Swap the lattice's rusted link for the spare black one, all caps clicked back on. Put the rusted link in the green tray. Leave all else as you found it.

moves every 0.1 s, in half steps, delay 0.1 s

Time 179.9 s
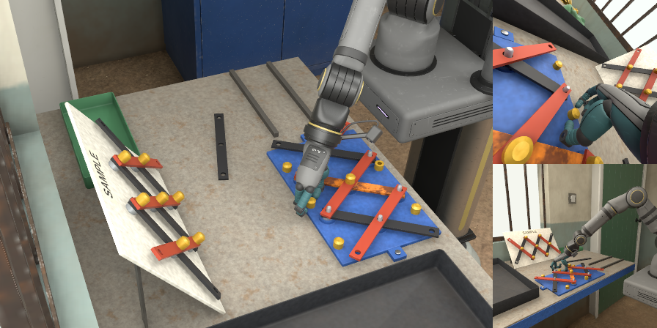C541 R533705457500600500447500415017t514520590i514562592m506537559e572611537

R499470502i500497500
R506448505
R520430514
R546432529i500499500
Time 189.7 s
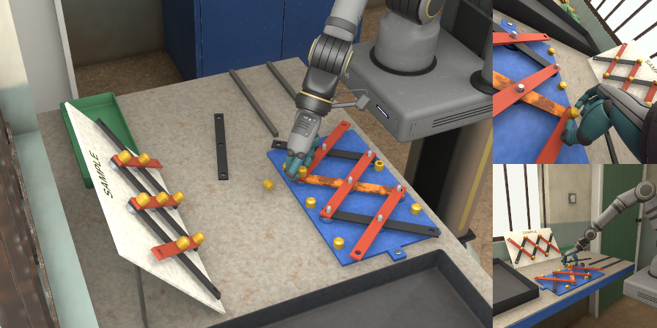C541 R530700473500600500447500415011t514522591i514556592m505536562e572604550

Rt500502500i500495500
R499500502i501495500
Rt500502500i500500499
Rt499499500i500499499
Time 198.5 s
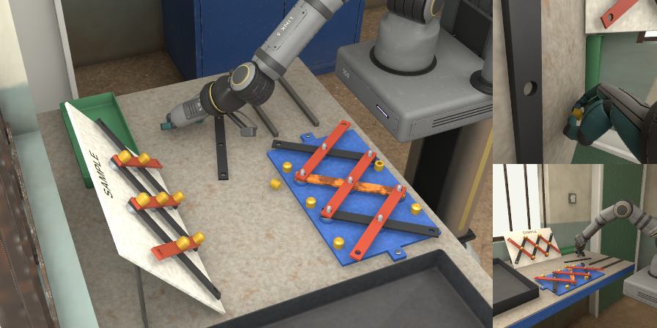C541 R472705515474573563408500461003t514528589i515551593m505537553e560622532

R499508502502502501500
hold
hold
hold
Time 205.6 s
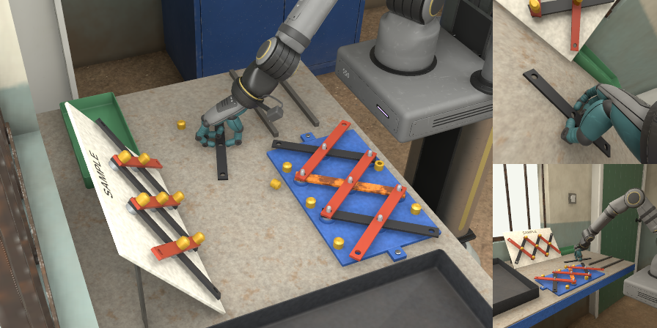C541 R493707499500600499400500493009t514523590i515553591m505536562e566610542

Rt500499500i499500500
Rt501506498i501496498m500500499
Rt502512496i502491495m500500497
Rt502515494i503487493
Rm500500497
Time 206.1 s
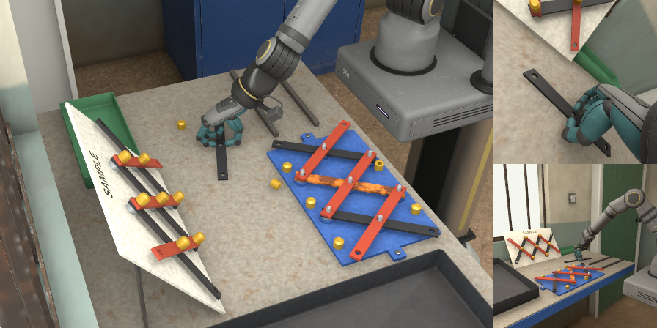C541 R493707499500600499400500493007t514524590i516552590m505536560e566610542

Rt502515494i503486493m500500497
hold
Rm500500497
hold
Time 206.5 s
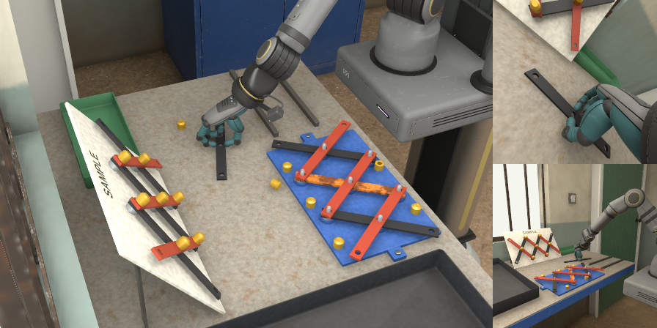C541 R493707499500600499400500493007t514525590i515552591m505536556e566610542

hold
Rm499496502
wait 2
Rm500497503
hold
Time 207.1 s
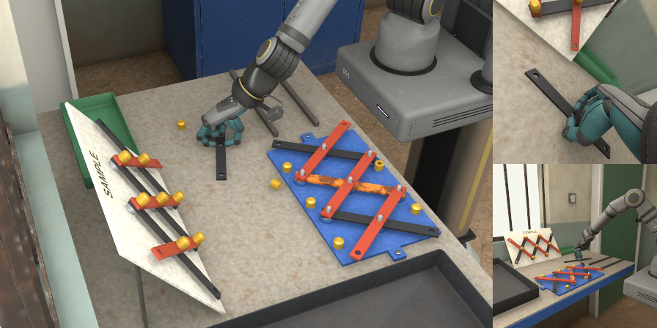C541 R493707499500600499400500493005t514525590i515552591m504532558e566610542

hold
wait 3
R499494502
R499482502503496499500
R499466502502486501500
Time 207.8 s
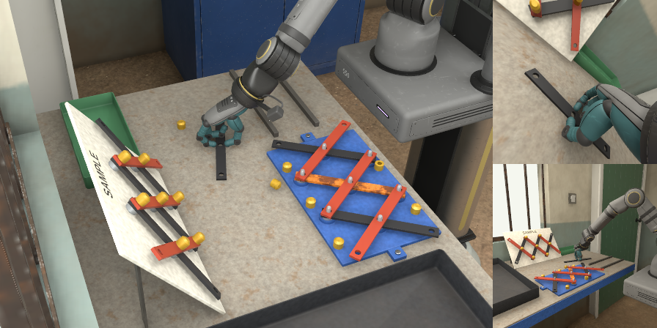C541 R493706499500600500400500493004t515524591i515552591m504530560e566610543

R499454502500470500500
R499448502500458500500
R501450503500450500500
R508454506500448500500
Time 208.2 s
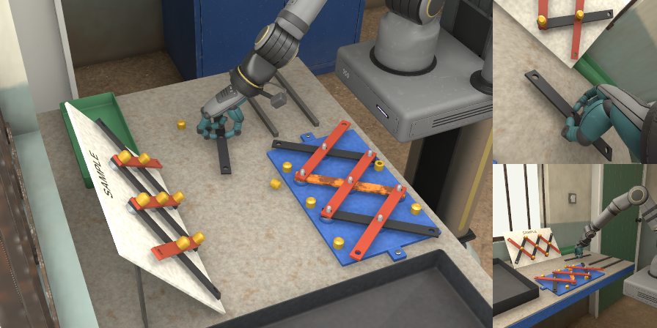C541 R493700499500600500403500476004t515524591i515551591m504530560e566607549

R517460510500448500500
R528472516500448500500
R534484521500446500500
R540494524500446500500
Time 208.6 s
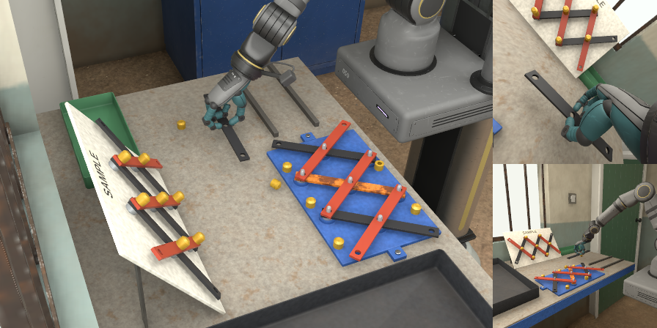C541 R497695501500600501413500450004t515524591i515551591m504530560e566603559

R542498524500446500500
R542498524500446500500
R542498523498446499500
R541498522498446499500
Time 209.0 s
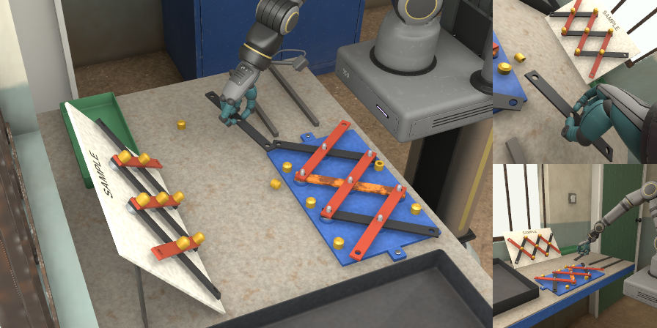C541 R503695505500600501430501428004t515524591i515551591m504530560e565603570

R541498522498446499500
R540496524498446499500
R542496524498446499500e466540599
R540494524500446500500
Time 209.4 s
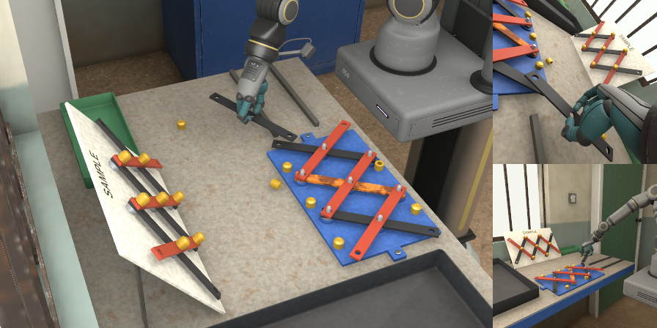C541 R510695508500600500453500412004t515524591i515551591m504530560e560606584

R540496524500446500500
R540496524500446500500
R540498524498446499500
R542498524498446499500
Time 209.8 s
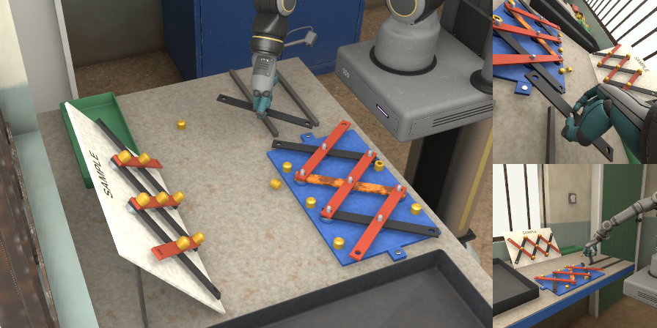C541 R516695511500600500480500402004t515524591i515551591m504530560e556613597

R542498523500446500500
R542498523500446500500
R542500523500446500500
R539506521501446498500
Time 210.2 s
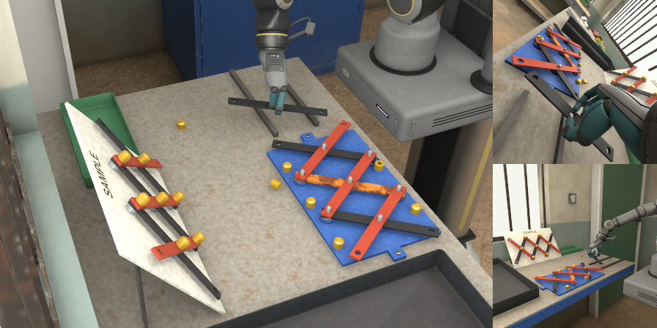C541 R522695515499600500508500400004t515524591i515551591m504530560e553621605

R536516522501448498500
R528528516501454498500
R519540511500462500500
R511542505500474500500
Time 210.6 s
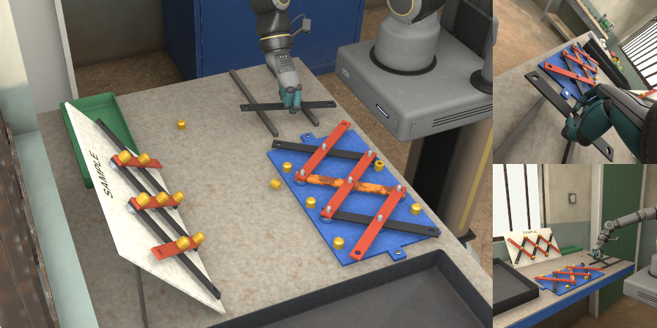C541 R527698517500600500532500405004t515524591i515551591m504530560e550628608

R505540503
R502528501
hold
hold
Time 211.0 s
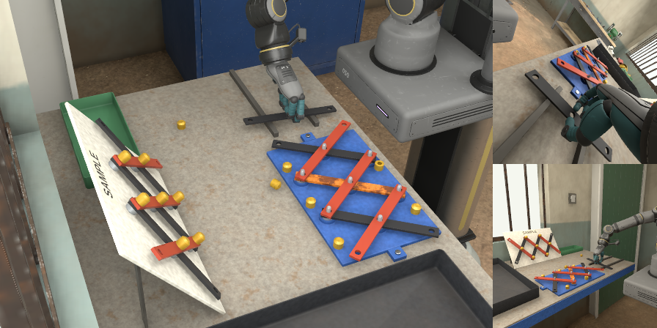C541 R528703518500600500539500408004t515524591i515551591m504530560e547631607

hold
hold
Rt501512495i502490495
Rt500504498i500496498
Rt500499500i500501500
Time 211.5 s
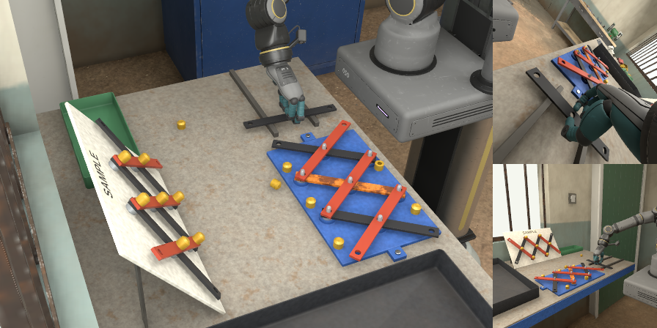C541 R528703518500600500538500408004t515524591i515551591m504530560e547631607

Rt500498500
Rt500497500i500502500
Rt500497500i500503500
Rt499496500i499504500
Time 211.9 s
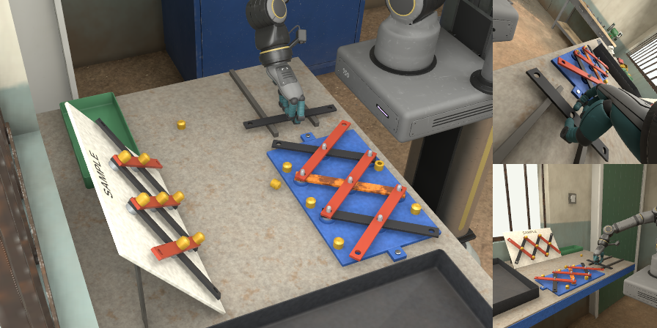C541 R528703518500600500538500408008t515521591i515553591m504530560e547631607

Rt499499500i499504500m500502501
R500496500m501504502
R500482500500502500500m501504501
R498464499502506501500m500504501
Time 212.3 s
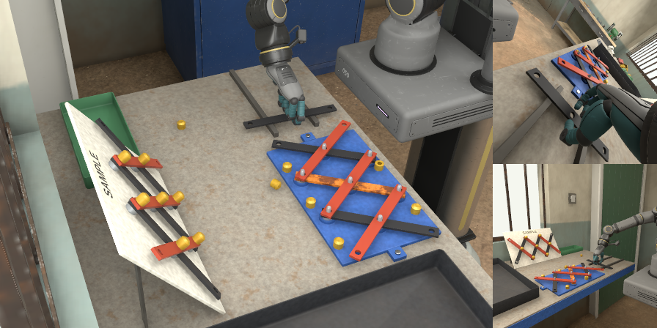C541 R528703518500600500538500408012t514520591i514557591m505534561e548630607

R497442496503518504500
R497432488505530507500m500502501
R495440469508540511500
R492456447508546511500
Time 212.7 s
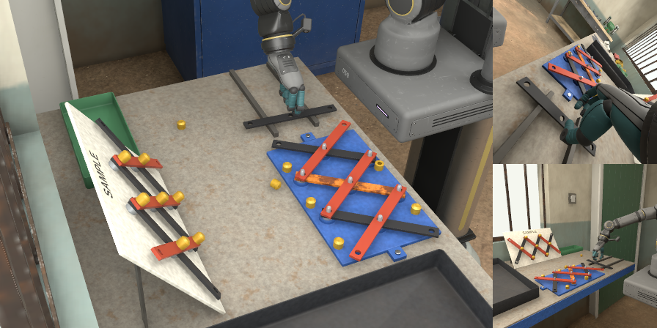C541 R527694516497600503527504404014t514520591i514558591m505536562e553623606

R487476430510548511500
R485488420508548511500
R485496415509548513500
R483498414507548512500
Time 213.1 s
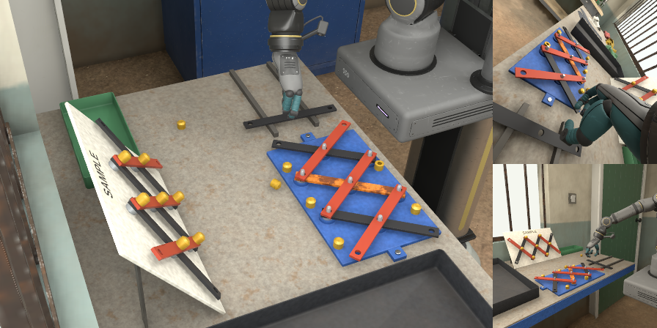C541 R525691506493599510502510401014t514520591i514558591m505537562e556611592

R483498414508548515500
R482498414507548512500
R482496414508548515500
R482496414506548514500
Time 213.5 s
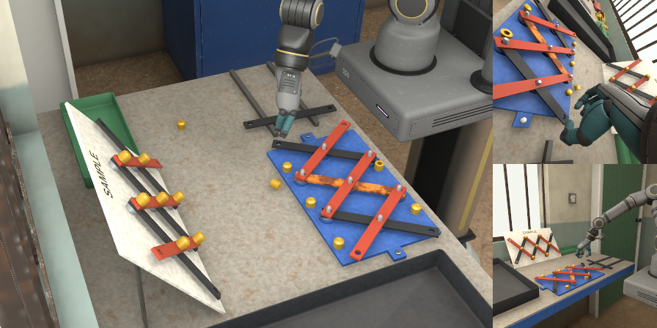C541 R523692493490598517476514404014t514520591i514558591m505537562e562604572

R482494412508548515500
R483496414508548515500e504518404
R483498414508548515500
R484504417509548513500
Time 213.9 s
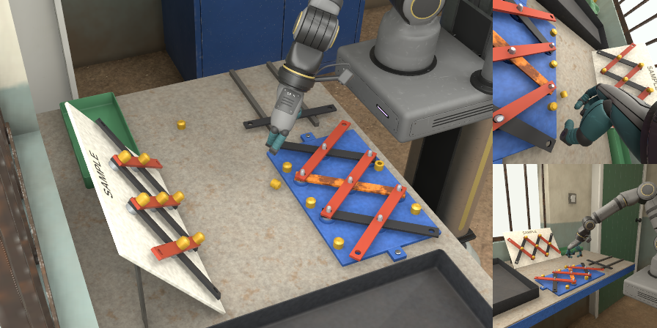C541 R520691480489596524452516414014t514520591i514558591m505537562e563605557

R485522430507544512500
R489540448506538512500
R492550470505526509500
R496546485
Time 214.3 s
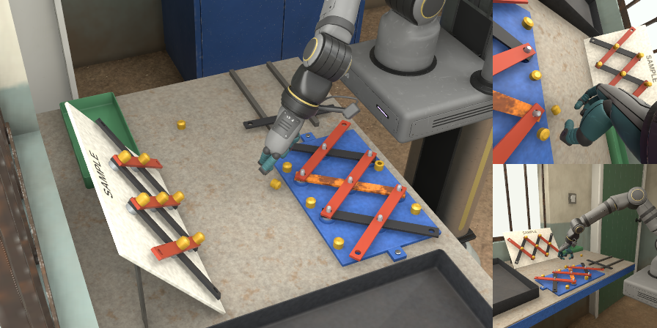C541 R518695471489595530434516426014t514520591i514558591m505537562e561612545

R498532495
hold
hold
hold
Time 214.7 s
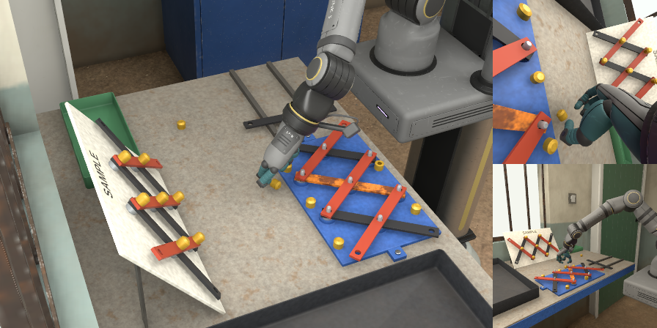C541 R518699470489594531432516428014t514520591i514558591m505537562e561614542

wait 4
R499498502
hold
hold
R499510506498502499500
R500524509
R500534509498504499500
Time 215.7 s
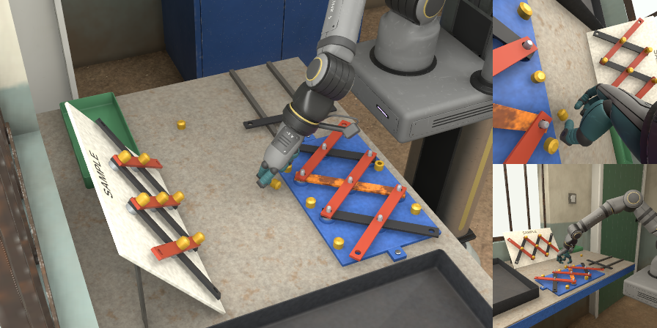C541 R518701471489594531432515428014t514520591i514558591m505537562e561614542

R502536505
R501526503
hold
Rt500501499
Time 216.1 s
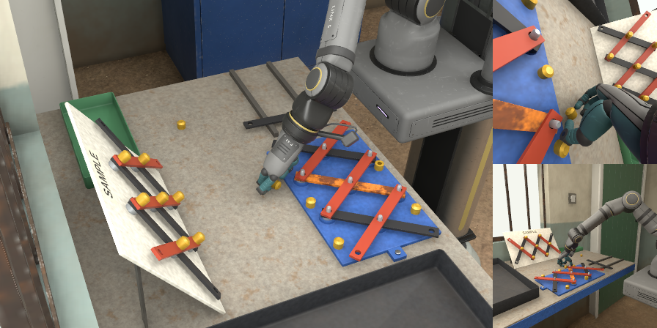C541 R518705471489595531431515429014t514520591i514558591m505537562e560615541

hold
hold
Rt500503500i500497500
Rt500505500i500495500
hold
